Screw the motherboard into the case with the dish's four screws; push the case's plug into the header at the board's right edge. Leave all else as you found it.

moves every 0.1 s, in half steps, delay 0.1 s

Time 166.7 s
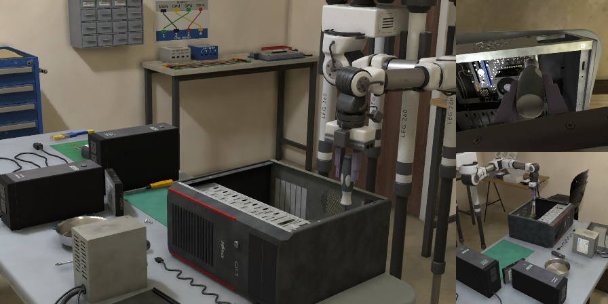C516 R571626633500600501573501431031e647568682

R504490500501380502500
R503496501501374502500
R503500498501374502500e502492503
R503500501502374499500
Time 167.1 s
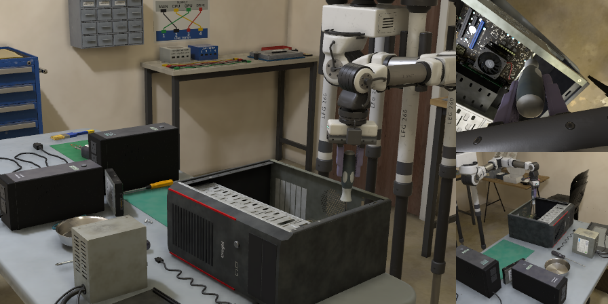C516 R572625633499600501599501516031e648565683

R504500502501374502500
R502498503500374500500
R503498505500374500500
R502498503500372500500
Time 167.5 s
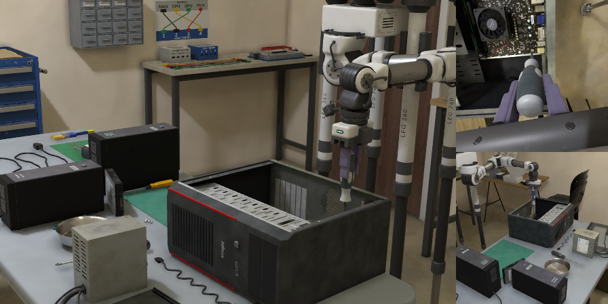C516 R572625634499600500552501585031e649561685

R500500504501372502500e504486507
R500498504501374502500
R499500505501374502500
R498498504500374500500
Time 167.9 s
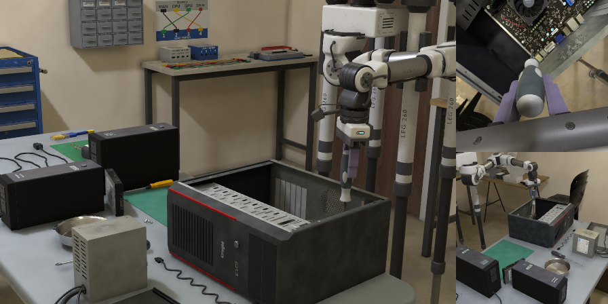C516 R573624635499600499468500595031e649558686

R496500505500372500500
R495498503500372500500e493480500
R495500503501374502500
R494500501501374502500
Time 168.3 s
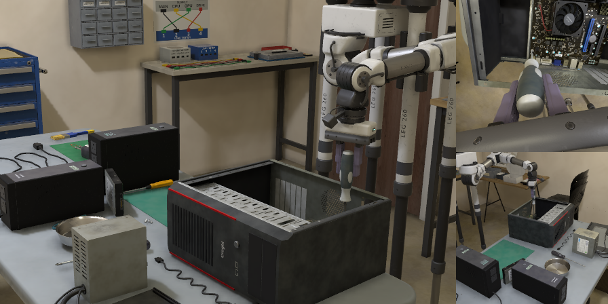C516 R572624635500600499407501537031e647554686

R496498500501374502500
R495498499500372500500
R495498499502372499500
R495498499502374499500e491500492
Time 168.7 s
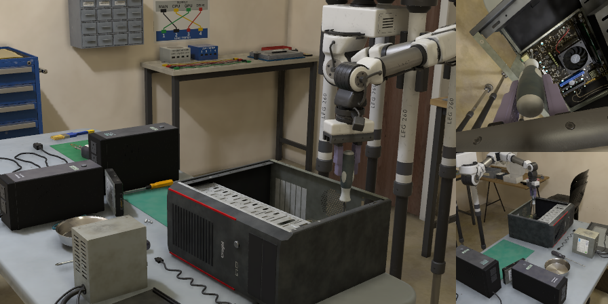C516 R571624635501600499407500462031e645549686

R496498498500374500500e499510494
R498500497500374500500
R497498495500372500500
R498498497501380502500
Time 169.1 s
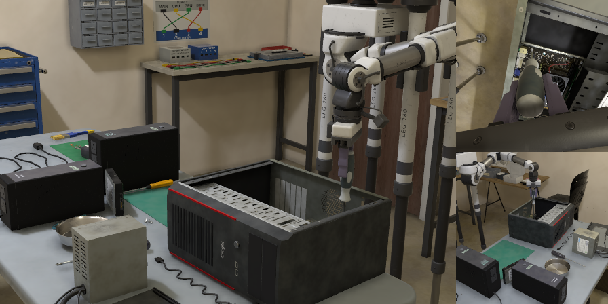C516 R570624635502600501479501402031e643547685

R498500497500422500500
R502500499500468500500
R500500500500494500500
hold
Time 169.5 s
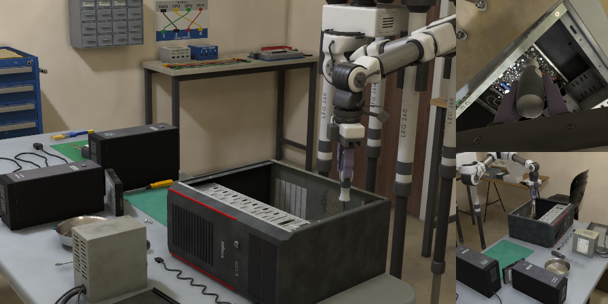C516 R570624634501600501514501401031e642544685

hold
R502504499
R504508500
R504510500
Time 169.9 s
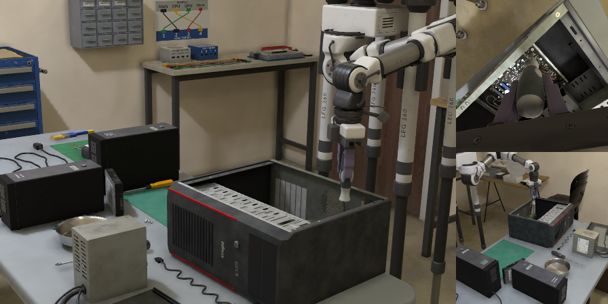C516 R570625634501600501514501401031e642544685

R502510499
R500510500
R500510500500508500500
R501508502500548500500
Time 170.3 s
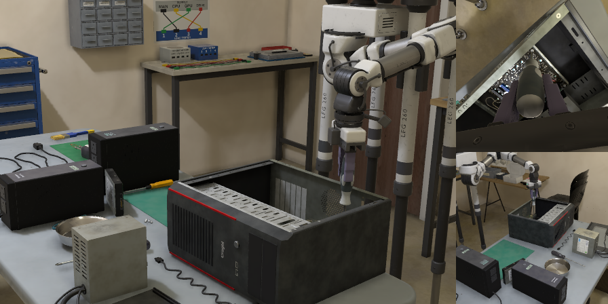C516 R571627634501600501514501401031e642545685

R502508503500592500500e512530497
R502508503499620498500
R503508505499626498500
R503508505500628500500
